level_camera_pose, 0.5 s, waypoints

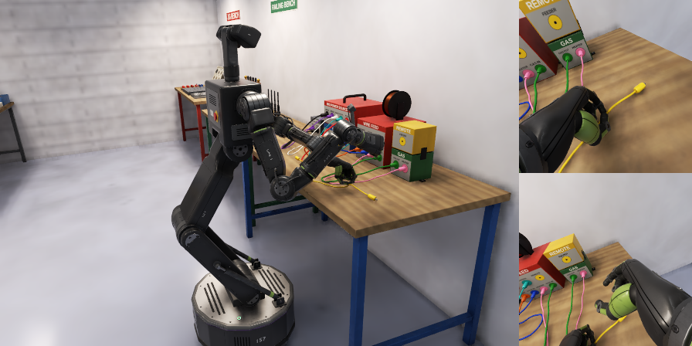R 416 436 1418, 16 61 78, 98 2 -21, 18, tips 15 23 124, 15 71 125, 6 43 74, -10 40 66, -21 39 59. L 344 626 1499, 12 94 -32, -94 0 -34, 0, tips 18 -48 106, 18 -62 108, 7 -45 63, -10 -43 56, -22 -42 51. Base. Camera 1457, -2 34 94, 100 5 0
R604609605516561578598502479018t500500500i500500500m500500500r500500500l500500500 L586657625512594468406500466000t500500500i500500500m500500500r500500500l500500500 B500500500

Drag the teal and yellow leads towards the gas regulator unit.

Rl500500499 L587662622512594469406501465000t502491494i502512494l500500501
